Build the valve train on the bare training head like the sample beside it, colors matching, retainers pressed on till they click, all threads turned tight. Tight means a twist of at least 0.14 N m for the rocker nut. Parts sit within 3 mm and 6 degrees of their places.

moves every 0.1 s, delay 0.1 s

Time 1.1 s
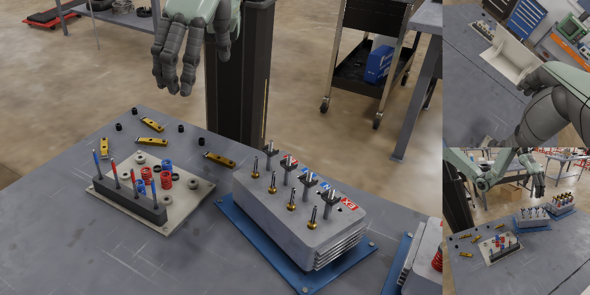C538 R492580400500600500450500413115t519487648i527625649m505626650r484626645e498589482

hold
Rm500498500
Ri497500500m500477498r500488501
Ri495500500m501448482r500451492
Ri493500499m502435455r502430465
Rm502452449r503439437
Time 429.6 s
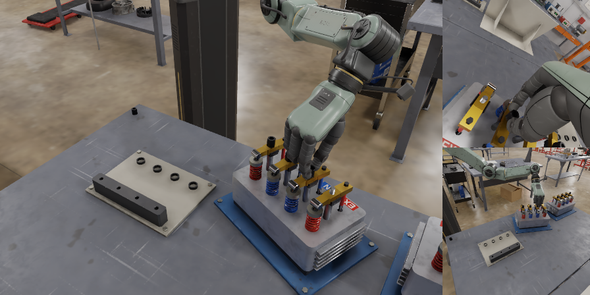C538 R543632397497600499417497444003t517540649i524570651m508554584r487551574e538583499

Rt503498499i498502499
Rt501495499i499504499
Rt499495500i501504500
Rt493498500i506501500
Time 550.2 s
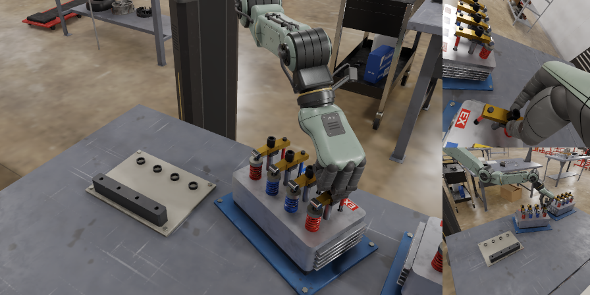C538 R551634383500600498531498405005t516537648i522568649m508554576r487551567e523585496

R501503501501511500500t507511498
R501503500501511501500
R500503500500511501500
R500503501500511500500
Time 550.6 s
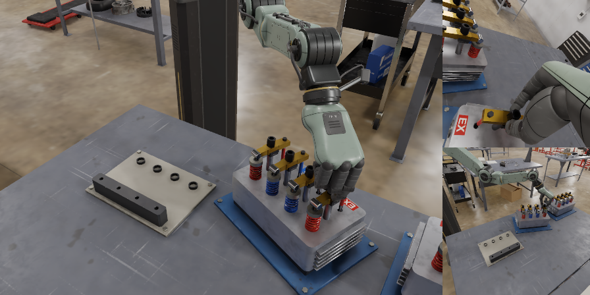C538 R552634383499600498515498401005t517536649i522568649m508554576r487551567e525586497

R500503501500511500500
R500503500500511500500t505506499i500498500m500500501r500500501
R500503500500511500500t506507498i500497499m500500502r500500502
R500503501500511501500t507508498i500496499
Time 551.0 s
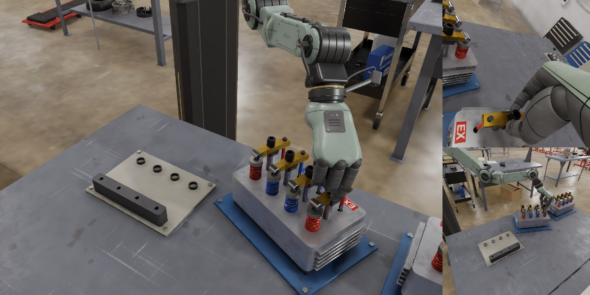C538 R552634384500600497499497400005t516536649i522568649m508554576r487551568e527587498

R501503500501511501500t507510497i501494498
R500503500501511500500
R500501500500497500500t508512497i501490497m500500499r500500499
Rt504512498
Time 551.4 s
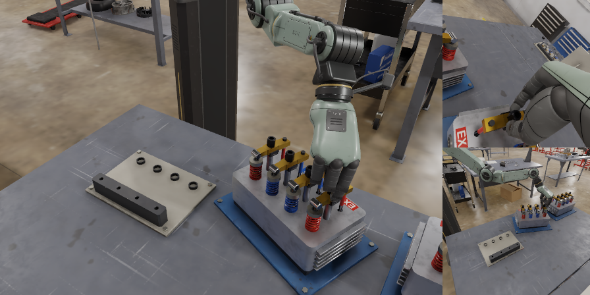C538 R552634384499600498486497401006t516536648i522569650m508554578r487551569e530586498

hold
R500501499500501500500
hold
R500500500500500500500t502508498i501494498m500500499
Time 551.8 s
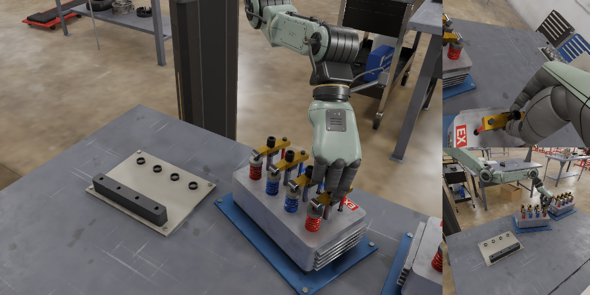C538 R552633384499600497492497400005t516536649i522568650m508554577r487551568e529586499

Rt501502500i500499500m500500499
Rt500499500i500501500m500500501
Rm500500501
Rt501499500i500501500
Rt501499500i500502500
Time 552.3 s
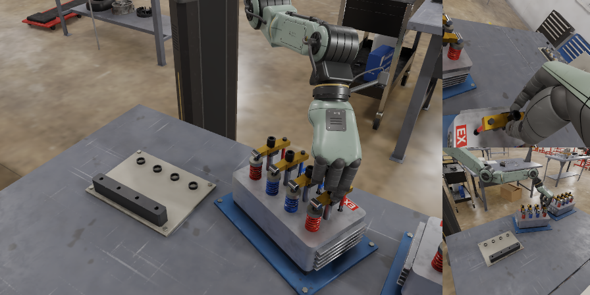C538 R552633384499600497492497400008t516535649i522570650m508554577r487551568e529587499

Rt501496500i499505500
Rt502493500i498512500m500500502r500498504
Rt503489500i498515500m500497505r500499506
Rt503494500i499510500m500497506r500499506
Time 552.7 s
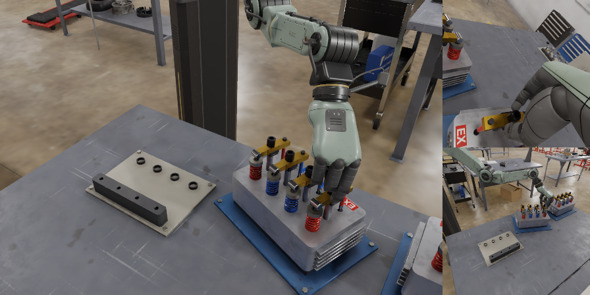C538 R552634384499600497492497400016t517530649i521577650m508554578r487550570e529586499

Rt501499500m500498506r500499507
R500500500m500501507r500499506
Rt500502500m500501504
Rm500500503
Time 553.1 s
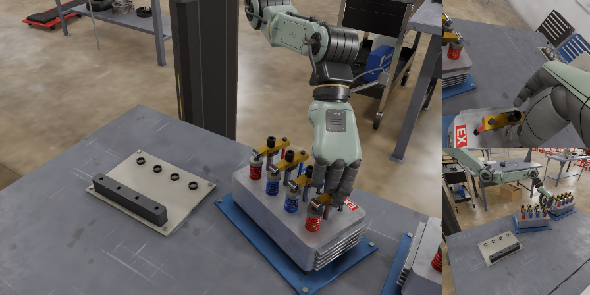C538 R552634384499600497492497400022t519527649i520585650m508551587r487549578e529586499

Rm499501502
Rt500501500
hold
R500500500500498500500
R500500500500492500500
R500500500500487500500
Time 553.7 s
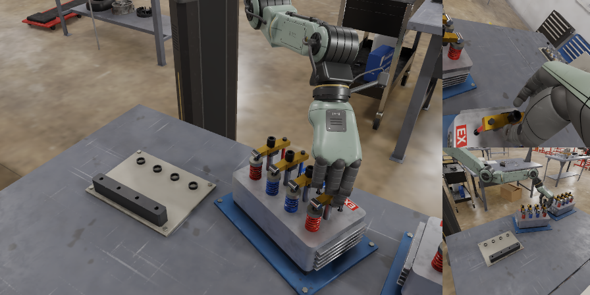C538 R552634384499600497493497400022t519528649i520585650m508552589r487549579e529587499

R500500500501485500500
R501500499501485500500
R500499499500485500500
R500500500500487500500
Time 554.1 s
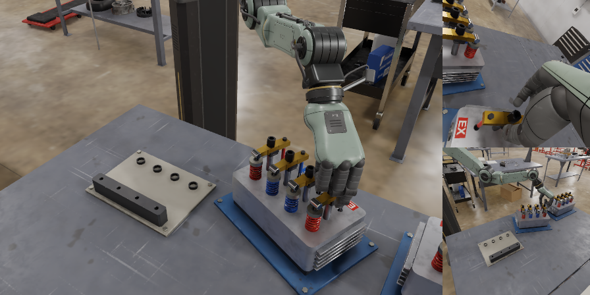C538 R552634383499600498515498401021t519528649i520585650m508552589r487549579e526586497

R500500500500493500500
hold
R500500500
hold
hold
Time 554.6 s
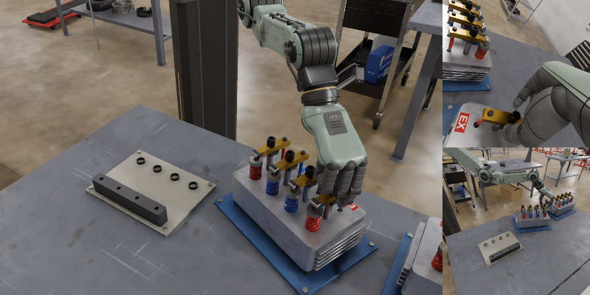C538 R552634383499600498526498404021t519528649i520585650m508552589r487549579e524585497

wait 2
Rt500503500i499498500
Rt500505500i500496500
Rt500505500
Rt500505500i500495500
Rt500504500i500495500
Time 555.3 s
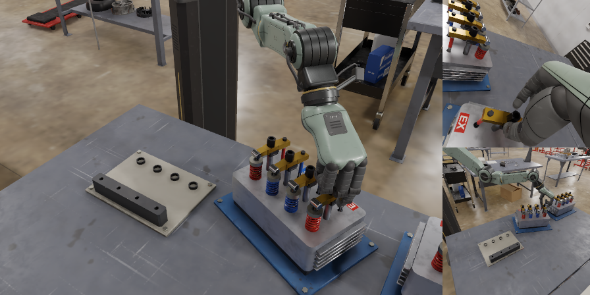C538 R552634383499600498526498404016t519532649i520582650m508552589r487549579e524585497

Rt500499500i500495500
Ri501495500
Ri501495500
Ri500495500
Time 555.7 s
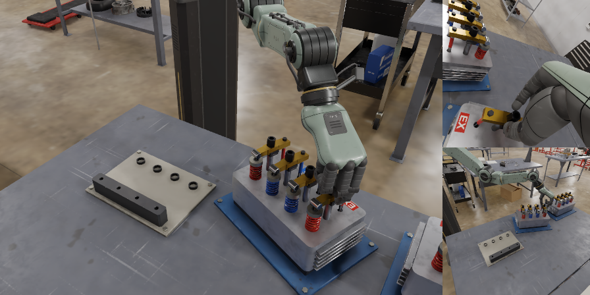C538 R552634383499600498526498404013t519532649i521576650m508552589r487549579e524585497

Ri500495500
Ri500495500
Ri500495500
Ri500495500
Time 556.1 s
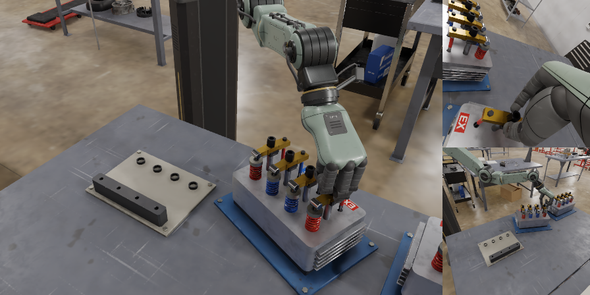C538 R552634383499600498526498404010t519532649i521570650m507552589r487549579e524585497

Ri501495500
Ri501494500
Rt501507499i501495498
Rt501509498i501494497m501500498r500500498
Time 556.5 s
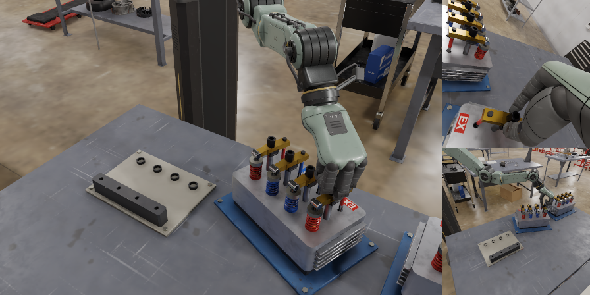C538 R552633383499600498526498404008t519532649i522566651m507552589r487549579e524585496

R500502501t501511498i501492497m501500496r500500497
Rt500511498i501491497r500500496
R500502500t501511498i502489497m500500496r500500497
Rt501512497i502488496m500500496r500500497
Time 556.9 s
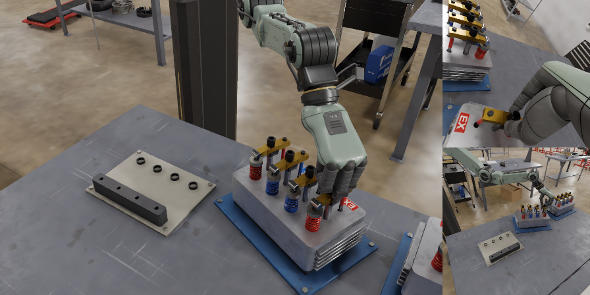C538 R552634383499600498526498404005t519535649i522566651m508552586r487549576e524585497

Rt501513497m500500496r500500497
Rt501514497i502487496m500500496r500500497
Rt501515496i502486495m500500497r500501497
Rt502516496i503485494m500501497
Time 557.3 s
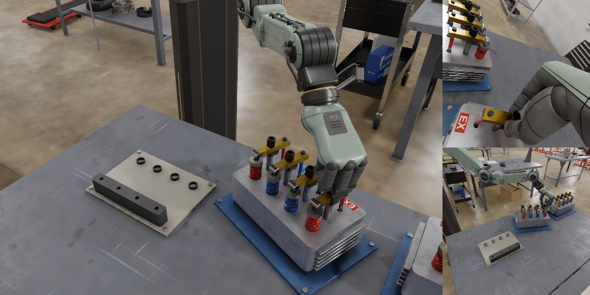C538 R552634383499600498526498404005t519535649i522566651m508553581r487549572e524585497

Rt502517496i503484494m500501499r500501498
Rt502518495i503483493r500501499
Rt502519495i503482493
Rt502520494i503481492
Rt502521494i503480492
hold
Rt502523493i504478491m500500499r500500499
hold
Rt502525492i504476490m500500498
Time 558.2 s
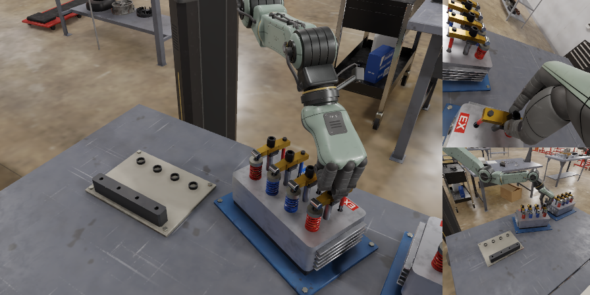C538 R552634383499600498526498404005t519535649i522565650m508554579r487551570e524585497

hold
Rt502526491i502475488r500501499
hold
hold
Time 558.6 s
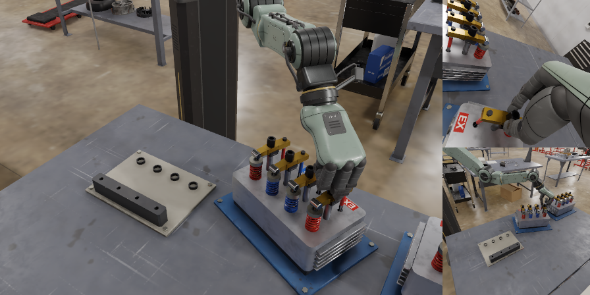C538 R552634383499600498526498403005t520535649i525565651m508554577r487551569e524585497

hold
Rm500501499r500500499
R501502500500502500500
R501502500500506500500
R501502500500509500500
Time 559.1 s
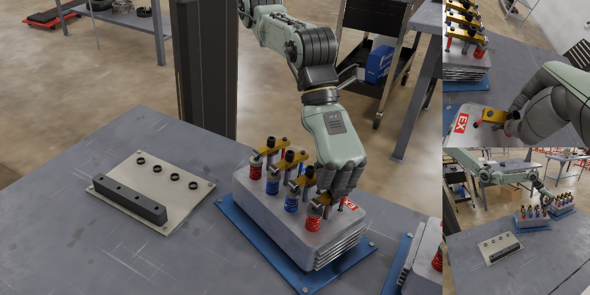C538 R552634383499600497524498403005t519536649i524565650m508554576r487552567e524585497

R501503500500510500500
R501502500500510500500
R501502500500509500500
R501502500500509500500
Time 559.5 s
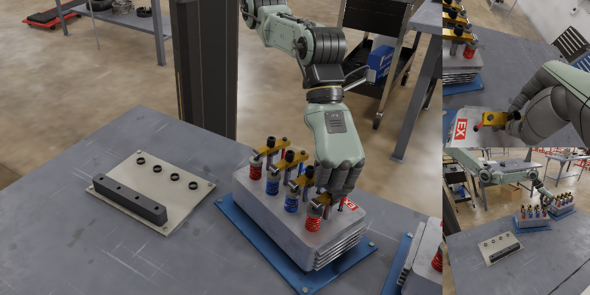C538 R552634383499600497509497400005t517536648i524565650m508555576r487552567e526586498

R501502500500510500500t507526492
R501502500500510500500
R501502500500510500500
R501502500500509500500t510526492i503476489
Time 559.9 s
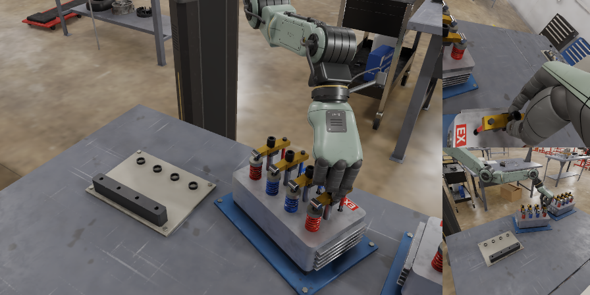C538 R552634383499600497494497400004t515536648i524564650m508555576r487552567e528586498

R501502500500509500500
R501502500500510500500
R500502500500511500500t513527492
R499502501500510500500
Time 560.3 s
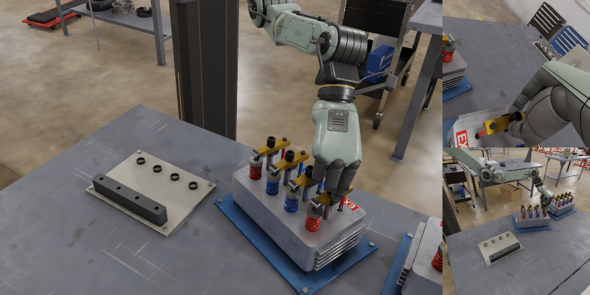C538 R552634383500600497480497402004t512536648i522564650m508555576r487552567e531585498

R499502501500510500500t516527492i504477490
R499502500501511500500
R500502500501511501500t519527492
R500503500500508501500
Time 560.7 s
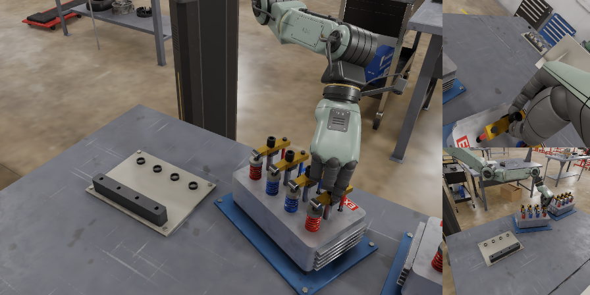C538 R552634383500600497467497406004t510536648i524563650m508555576r487552567e533583497

hold
Rt521527491
hold
R500501499500500500500t518525493i502479491
Rt509511498i500491496
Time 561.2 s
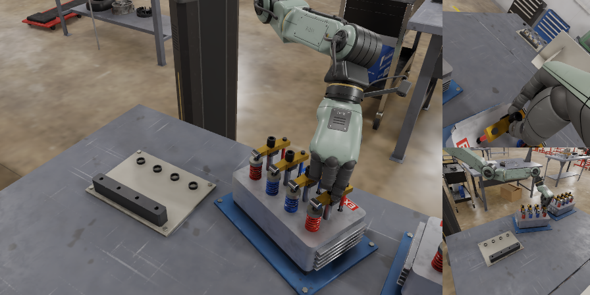C538 R552634383499600496463496407003t510536648i524563650m508555576r487552567e534582497

Rt499500500i500501500
Rt500499500
Ri500501500
R500501500t502500500i500502500
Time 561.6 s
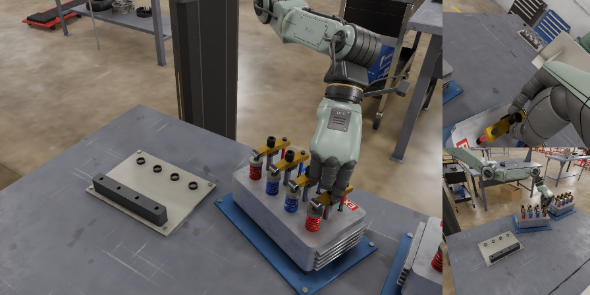C538 R552633383499600496463496407006t508534648i524564650m508555576r487552567e534582497

Rt502499500i500503500
Rt504495500i499508500m500499502r500499502
Rt508492501i497517500m500499506r500498506
Rt511489500i497522499m500500507r500497508
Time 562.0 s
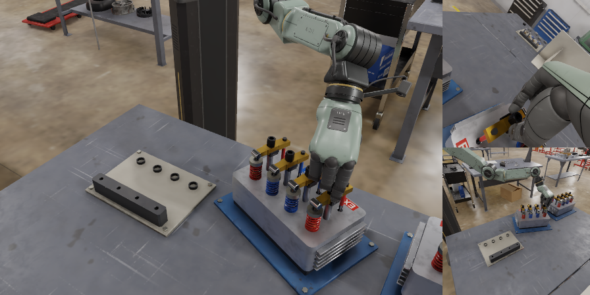C538 R552634383499600496463496407011t510532648i524569650m508554577r487551568e534582497

Rt512489501i497514500m500500507r500498508
Rt511492500i498505500m500500506r500499506
Rt509496500m500499505r500500504
Rt506499500i499498500m500500503
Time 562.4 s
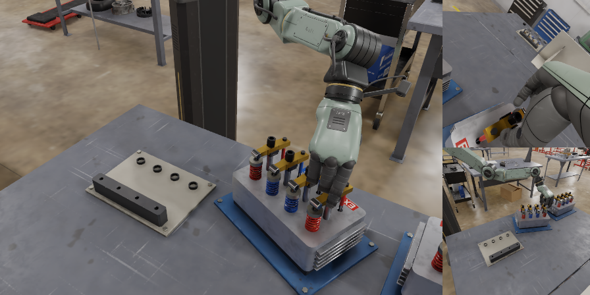C538 R552634383499600496463496407031t521519648i520586650m508553586r487548578e534582497

Rt504501500m499500502
Rt502502500m499500502r500500501
Rt501504501
Rt500505501
Rt500505501
Rt500506500
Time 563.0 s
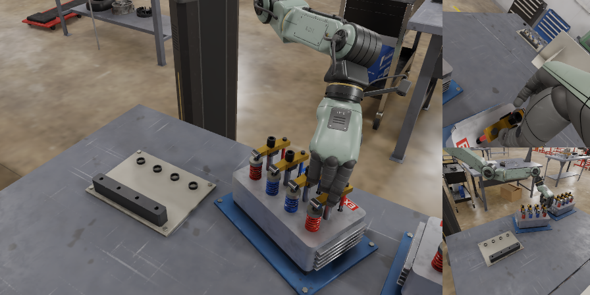C538 R552633383499600496463496407030t522520649i520585650m508553589r487548580e534582497

Rt500506500
Rt499506499
Rt499507499
hold
hold
Rt500505500
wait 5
Rt499504499
hold
hold
Rt500503500
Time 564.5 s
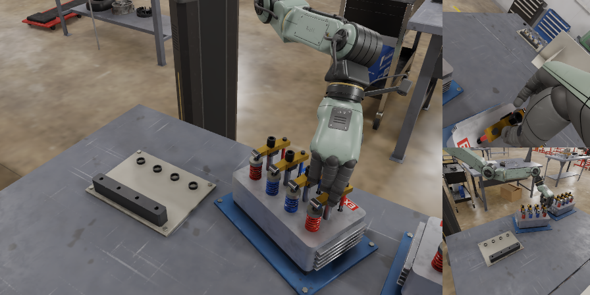C538 R552633383500600496463496407025t519525648i520585650m508553589r487548580e534582497

Rt500502500
hold
Rt501502500
hold
Rt501501500
hold
hold
hold
Rt501501500
hold
Rt501500500
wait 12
Rt500500501
hold
hold
hold
Rt501499500
hold
hold
R500502500t501499499
hold
hold
hold
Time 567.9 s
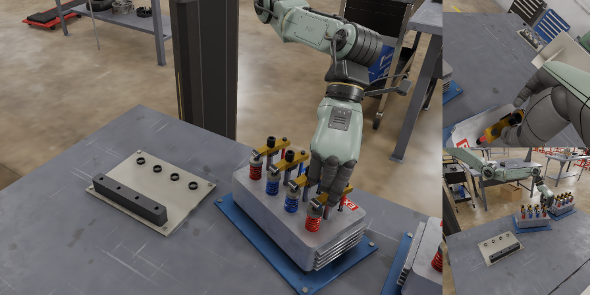C538 R552633383499600496463496407026t520524648i520585650m508553589r487548580e534582497

hold
R500501500500496500500
R500501500500489500500t500500501
R499501500500484501500
